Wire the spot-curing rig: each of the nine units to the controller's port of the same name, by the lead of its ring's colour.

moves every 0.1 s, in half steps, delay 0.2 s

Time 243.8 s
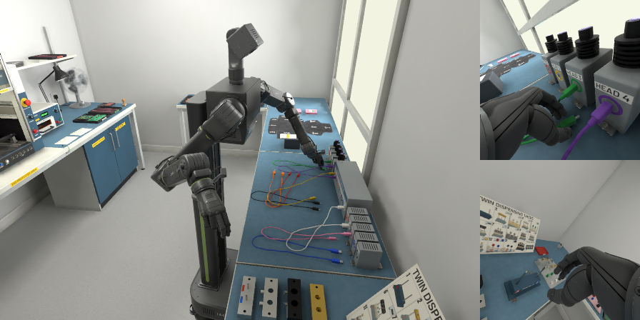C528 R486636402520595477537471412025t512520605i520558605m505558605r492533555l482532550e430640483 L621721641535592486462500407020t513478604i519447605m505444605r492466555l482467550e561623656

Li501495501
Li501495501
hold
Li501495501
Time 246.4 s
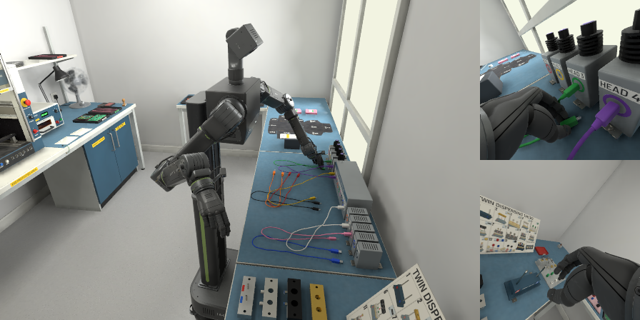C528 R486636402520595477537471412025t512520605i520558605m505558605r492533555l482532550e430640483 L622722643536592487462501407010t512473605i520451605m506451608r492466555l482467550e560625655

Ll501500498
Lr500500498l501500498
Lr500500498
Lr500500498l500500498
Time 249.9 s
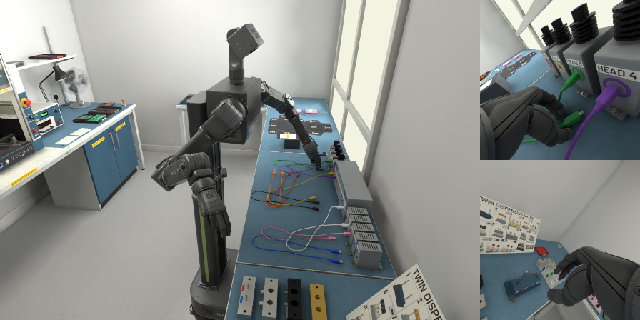C528 R486636402520595477537471412025t512520605i520558605m505558605r492533555l482532550e430640483 L617723642519598492462499407023t513479604i520443605m505443605r492467555l482467550e560625656

L500500500504500511500
L500500500504500511500
L500500500506500510500
hold
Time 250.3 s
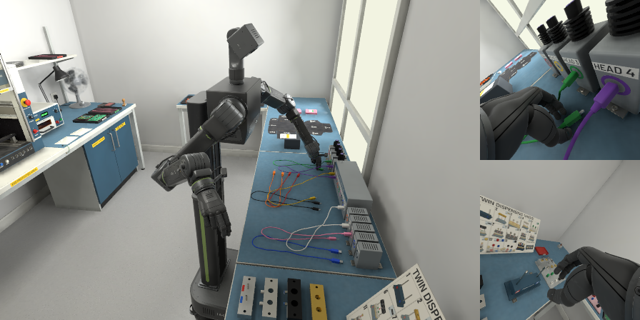C528 R486636402520595477537471412025t512520605i520558605m505558605r492533555l482532550e430640483 L617723642512599494462499407023t513479604i520443605m505443605r492467555l482467550e561625654

hold
L500500500501500502500
hold
hold
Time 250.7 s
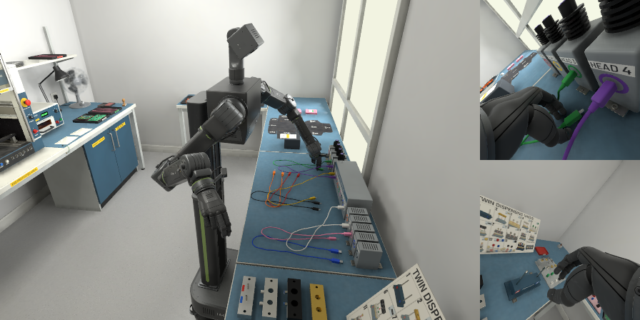C528 R486636402520595477537471412025t512520605i520558605m505558605r492533555l482532550e430640483 L617723642509600497462500407023t513479604i520443605m505443605r492467555l482467550e562625653

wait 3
L500500496500502500500
L503500492500504500500
L511502489
L513502490
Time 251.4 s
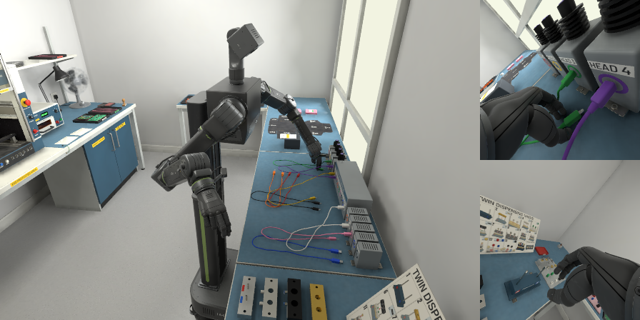C528 R486636402520595477537471412025t512520605i520558605m505558605r492533555l482532550e430640483 L617723642508600497462500408023t513479604i520443605m505443605r492467555l482467550e562625653

L512502493
hold
hold
Lt500498500i500502500m501502500
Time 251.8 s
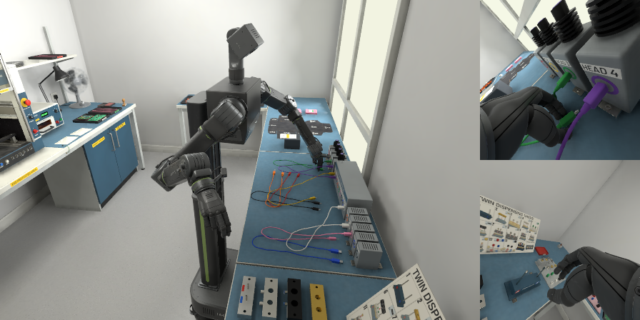C528 R486636402520595477537471412025t512520605i520558605m505558605r492533555l482532550e430640483 L618723641508600497461500408023t513479604i520443605m505444605r492467555l482467550e563626652

L502500499t500496500i500504500m501504500
Lt500496500i500504500
Lt500496500i501504500m500504501
Lt500496500i501504500m500504500
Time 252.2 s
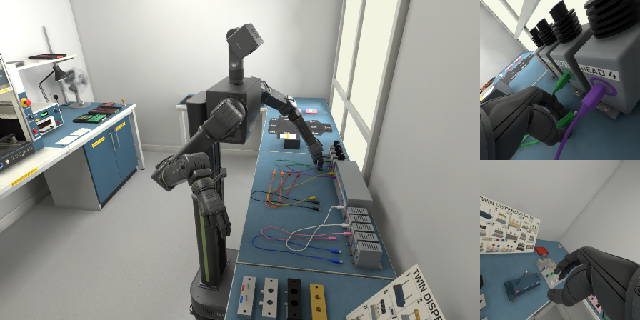C528 R486636402520595477537471412025t512520605i520558605m505558605r492533555l482532550e430640483 L619723641508600497461500408017t513476604i519446605m506446605r492467555l482467550e563626651

Lt500496500i501504500m500504500
Lt500496500i500505500m500505500
Lt500501500i500501500m500505500
Lt500496499i499503499m499502499
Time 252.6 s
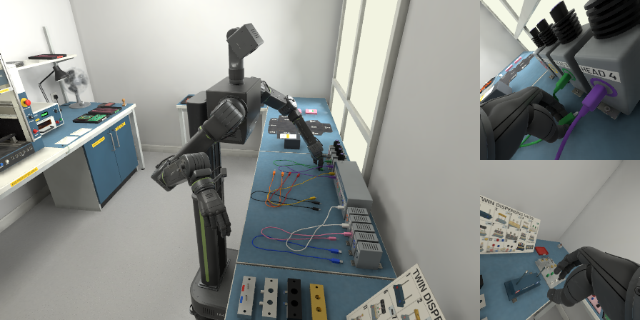C528 R486636402520595477537471412025t512520605i520558605m505558605r492533555l482532550e430640483 L619723641508600497461500408010t513472605i520450606m506449605r492467555l482467550e563626651

Lt501487496i499507498m499506497r500499499l501500499
Lt502479492i498510496m499509495r500500497l501500498
Lt502478492i498511496m499510496
Lr500500498l501500498
Lr500500498l500500498
